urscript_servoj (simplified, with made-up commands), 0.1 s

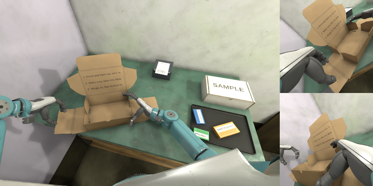R joints 5 8 -15 77 112 -38 -37, 444 -29 66, 7 97 -23, 98 -1 22, 96, tips 15 -37 106, 21 130 107, 4 130 108. L joints 19 27 -5 104 44 -84 -8, 462 258 109, -13 -10 -99, -90 42 8, 50, tips 15 -12 124, 21 -76 125, 4 -78 125. Torso joints 406. Base. Head -15 52. Camera 109 -19 616, 60 -16 -79, -26 -97 0
right: servoj([0.0812, 0.1463, -0.2680, 1.3492, 1.9493, -0.6634, -0.6428])
right: rq_move(0)
right: set_thumb([0.015, -0.037, 0.106])
right: set_index([0.021, 0.130, 0.107])
right: set_middle([0.004, 0.130, 0.108])
left: servoj([0.3244, 0.4660, -0.0840, 1.8100, 0.7722, -1.4716, -0.1398])
left: rq_move(122)
left: set_thumb([0.015, -0.012, 0.124])
left: set_index([0.021, -0.076, 0.125])
left: set_middle([0.004, -0.078, 0.125])
set_torso([0.406])
set_base([0.000, 0.000, 0.0000])
set_head([-0.2603, 0.9067])

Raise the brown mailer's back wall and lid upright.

right: servoj([0.0885, 0.1533, -0.2804, 1.3277, 1.9465, -0.6554, -0.5933])
right: set_thumb([0.015, -0.036, 0.105])
right: set_middle([-0.008, 0.125, 0.109])
left: servoj([0.2483, 0.5113, 0.0111, 1.7887, 0.7631, -1.4408, -0.0862])
left: set_thumb([0.015, -0.015, 0.124])
left: set_index([0.021, -0.079, 0.125])
left: set_middle([0.004, -0.079, 0.125])
set_base([0.000, 0.000, 0.0002])
